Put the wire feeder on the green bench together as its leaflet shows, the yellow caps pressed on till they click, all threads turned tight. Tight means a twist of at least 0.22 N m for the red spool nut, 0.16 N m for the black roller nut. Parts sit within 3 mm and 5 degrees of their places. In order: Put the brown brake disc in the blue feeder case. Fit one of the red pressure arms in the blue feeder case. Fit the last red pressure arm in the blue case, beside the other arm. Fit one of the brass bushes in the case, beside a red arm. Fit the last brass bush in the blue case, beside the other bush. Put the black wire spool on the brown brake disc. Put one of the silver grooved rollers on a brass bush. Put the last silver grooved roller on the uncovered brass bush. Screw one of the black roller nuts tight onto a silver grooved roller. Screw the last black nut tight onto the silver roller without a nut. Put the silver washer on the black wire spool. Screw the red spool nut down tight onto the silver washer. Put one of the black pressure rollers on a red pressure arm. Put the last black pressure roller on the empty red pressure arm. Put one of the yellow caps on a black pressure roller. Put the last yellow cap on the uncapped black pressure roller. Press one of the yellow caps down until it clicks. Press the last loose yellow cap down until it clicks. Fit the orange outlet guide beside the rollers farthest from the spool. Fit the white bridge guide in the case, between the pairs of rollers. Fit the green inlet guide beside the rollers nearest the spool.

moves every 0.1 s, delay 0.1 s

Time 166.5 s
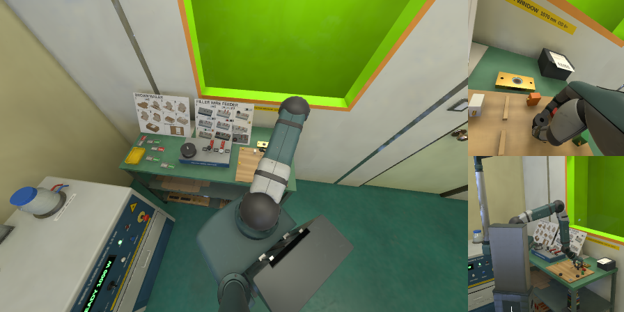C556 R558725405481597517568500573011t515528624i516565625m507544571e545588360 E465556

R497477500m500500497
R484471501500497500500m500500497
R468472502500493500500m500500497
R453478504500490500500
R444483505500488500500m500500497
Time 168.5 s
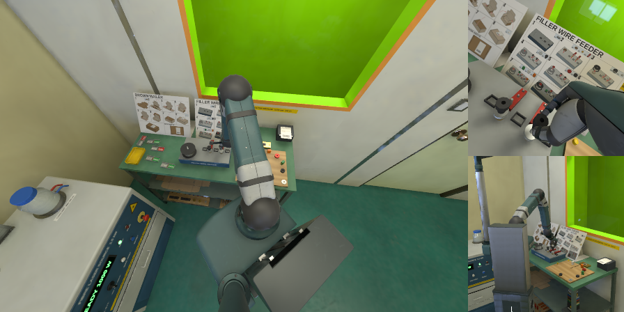C556 R474702411474597502508500600011t515528624i516565625m507544565e495568355 E465556

R499500499500500500500
R499501500
R500505500
R500509499
R500511499
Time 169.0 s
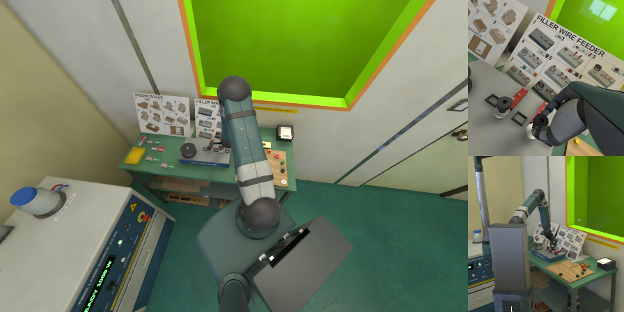C556 R474704411474597502508500600011t515528624i516565625m507544565e495569356 E465556

R499510500
R500507500
R500503500
hold
hold
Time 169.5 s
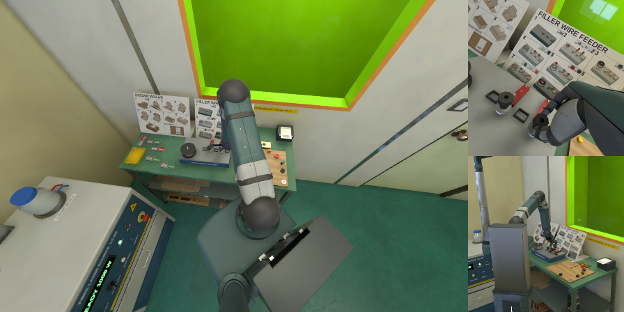C556 R474707411474597502508500600011t515529624i516565625m507544565e494572358 E465556

R487500491500497500500t501504499i500497499
R477499484500494500500t500501500i500500501
R491500487500497500500t500496501i501500500
R514500495500503500500t500493501i501501500
R529500498499506500500
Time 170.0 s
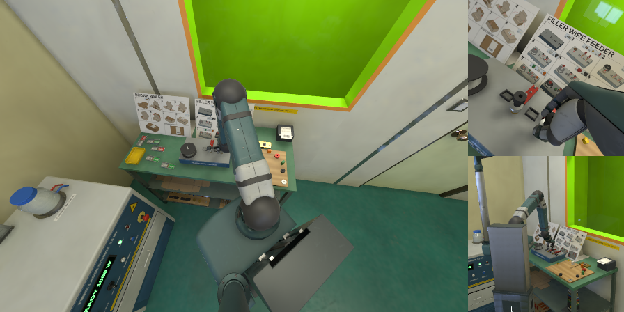C556 R470707408474597502505499600012t515529624i517568626m507544565e492571357 E465556

R533500496499507500500i499498499
R525500510499506500500i499491498
R510499528500504500500i499491498
R491500526500499500500t500499500i499498500m500500504
R479501510500496500500i499501501m500500506
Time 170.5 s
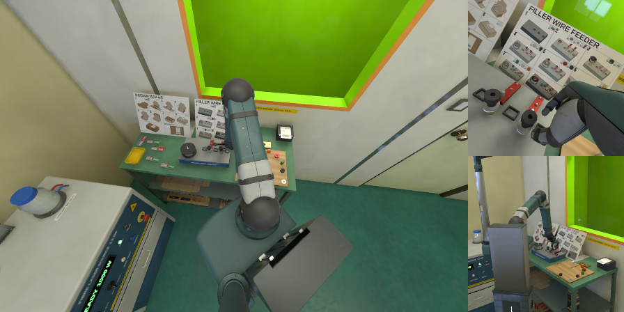C556 R478707414474597503512501599016t514524625i515568625m507544565e497573358 E465556

R472500503500494500500m500500506
R470500503501494500500t508502500i500501500m500500504
R477501490501495500500t510507500
R491501472t506508499
R510499474500501501500t501502500m500500502
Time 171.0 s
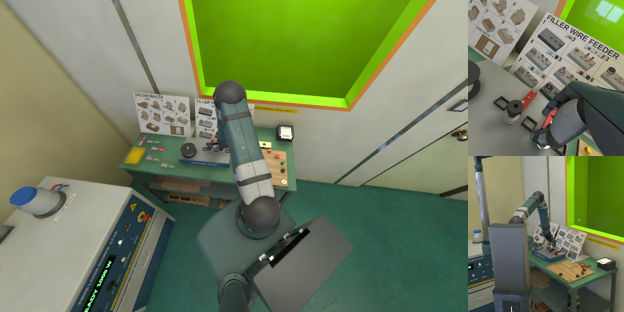C556 R468707409474597500503500600017t517524624i515570626m507543572e491572356 E465556

R523499490500504500500t499500500
R528500498500506500500t498499500
R531501496499506500500
R525500510499506500500i499491499
R511500528i500491498
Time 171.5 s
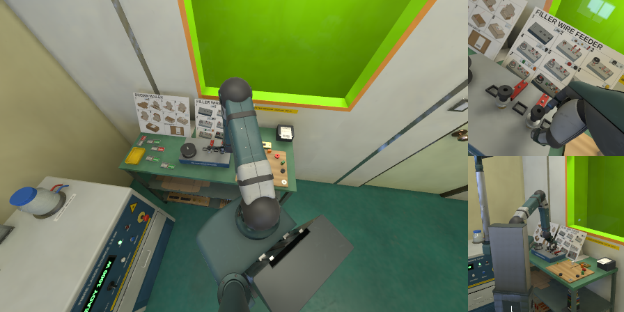C556 R478707407474597502511500599019t516524624i515573626m507543573e495571357 E465556

R491501526500499500500i500498499
R478501510500496500500i500501500m499500501
R472499503501494500500
R470500503501494500500t508503501
R478501490501495500500t510507500
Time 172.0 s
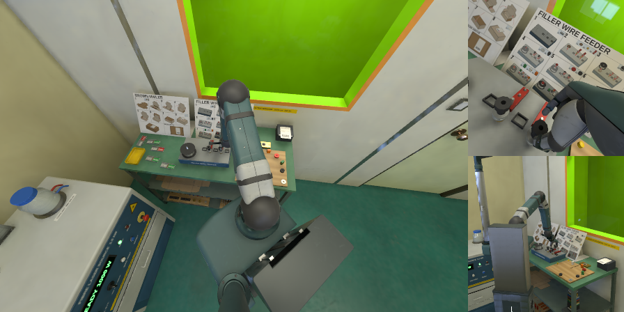C556 R471707415474597501507500600025t510517625i515570625m506543574e493573359 E465556

R492501472500497500500t506508499
R510499474500501501500t501502500
R522499490500504500500t499500500
R528501497500506500500t498499500
R531502496499506500500i499495499
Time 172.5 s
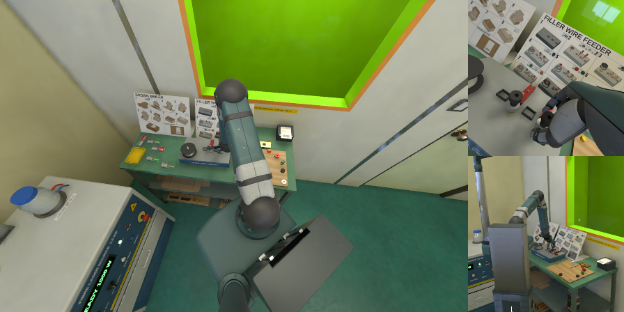C556 R474707407474597503508499600021t516524624i516578626m506543574e495571357 E465556

R525501510499506500500i499490499
R510499528i500491499
R491500525500499500500i500498500
R478501510500496500500i500501500
R472500503500494500500
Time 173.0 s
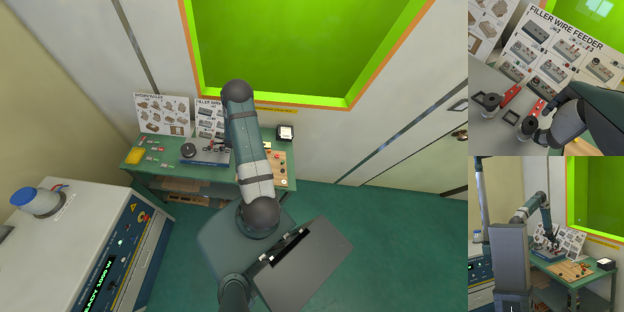C556 R477707414474597502511501599018t511523624i515568625m506543574e497573358 E465556

R470500504501494500500
R478501490501495500500t509507500
R492501472500497500500t505507500
R510499474500501501500t501502500
R522499490500505500500t499500500
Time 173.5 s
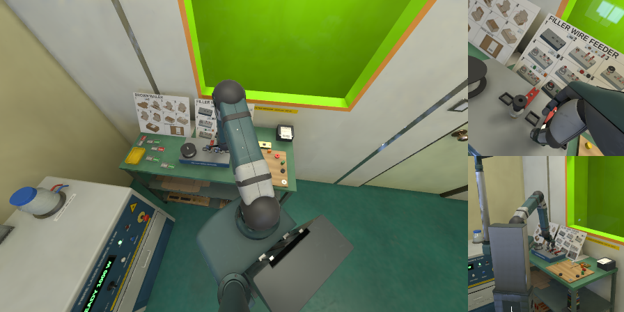C556 R469707408474597501504500600017t517525624i515570625m506543574e491572357 E465556

R528501497500506500500t498499500
R531502496499506500500
R525500510499506500500i498491499
R510499528i500491499
R491501526500499500500i500497500
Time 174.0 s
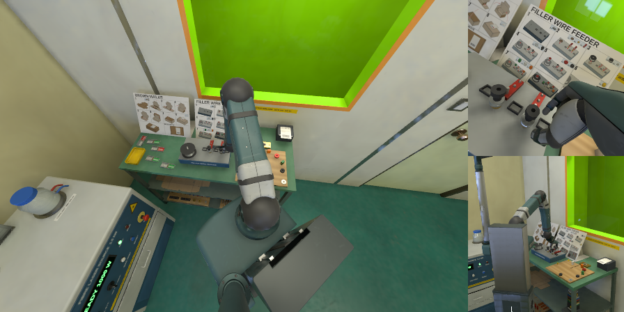C556 R479707413474597503513500599018t515524624i515570625m506543574e497572359 E465556

R478501510500496500500i500499500
R472499503500494500500i500501500
R470500503501494500500t508503500
R478501490501495500500t510508500
R492501472500497500500t506508499
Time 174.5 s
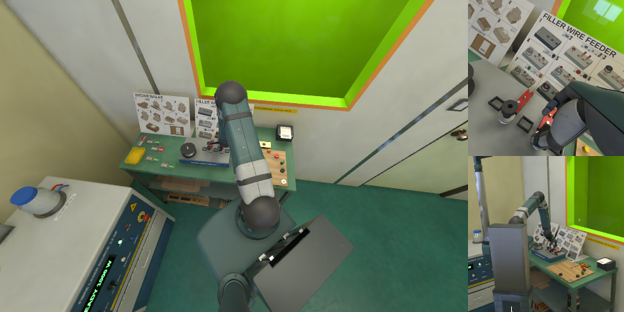C556 R468707413474597501504500600019t515522624i515570625m506543574e492574358 E465556

R510499474500501500500t501502500
R522499489500504500500t498500500
R528501497500506500500t498499500
R531501496499506500500
R525500510499506500500t499499500i499490499
